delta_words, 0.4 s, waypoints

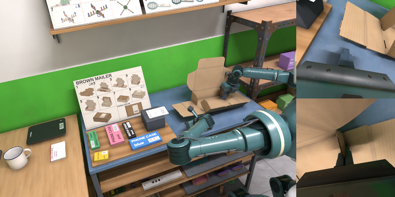R 428 824 1212, -23 96 15, 93 18 33, 3. L 166 826 976, -27 64 71, 92 -5 40, 0. Base. Camera 1630, -5 54 84, 100 8 0

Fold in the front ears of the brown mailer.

R down 13 tipnear 1 tipleft 2 close 3 L left 11 up 11 away 42 tipaway 0 open 15 B500500500
